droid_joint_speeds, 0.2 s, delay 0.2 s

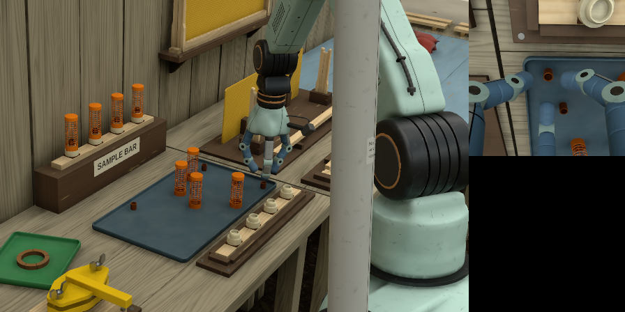R joints 21 38 100 4 35 -104, 464 -183 50, 0 0 -100, 17 99 0, 32, tips 0 -24 147, 21 12 147, -20 12 147. Torso joints 277. Base. Camera -594 898 776, 66 -62 -42, -66 -75 7

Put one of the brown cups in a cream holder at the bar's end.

[-0.02, 0.14, 0.02, 0.01, -0.15, 0.00, 0.85, 0.000, 0.026, 0.000, -0.022, -0.013, -0.002, 0.025, -0.009, 0.001, 0.000, 0.000, 0.000, 0.00]
